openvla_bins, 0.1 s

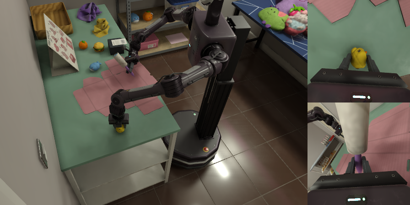R -173 -219 1719, -17 92 -36, -75 11 65, 20. L -201 141 1467, -5 51 86, 100 -1 6, 47. Base. Camera 2015, 4 -66 -75

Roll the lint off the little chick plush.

128 126 125 128 128 128 1 128 121 121 129 127 129 108 128 128 128
